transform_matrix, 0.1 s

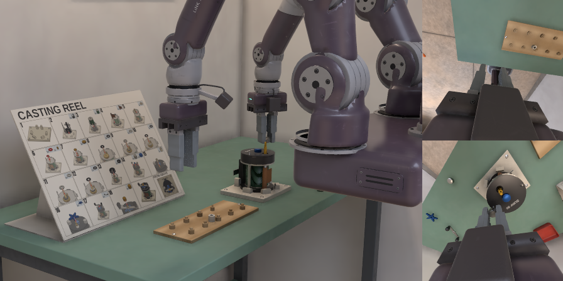R 463 -291 992, -1 0 -100, 53 85 -1, 17. L 369 190 1033, 0 0 -100, -1 -100 0, 32. Base. Camera -401 1183 1348, 57 -80 -21, -81 -58 1
right matrix: -0.845 0.534 -0.011 0.463 0.534 0.845 -0.002 -0.291 0.008 -0.008 -1.000 0.992; gripper: 0.017
left matrix: 1.000 -0.007 -0.004 0.369 -0.007 -1.000 0.004 0.190 -0.004 -0.004 -1.000 1.033; gripper: 0.032
base: 0.000 0.000 0.000

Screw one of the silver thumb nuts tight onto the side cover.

right matrix: -0.846 0.533 -0.008 0.464 0.533 0.846 -0.001 -0.290 0.006 -0.005 -1.000 0.986; gripper: 0.011
left matrix: 1.000 -0.006 -0.004 0.369 -0.006 -1.000 0.004 0.189 -0.004 -0.004 -1.000 1.033
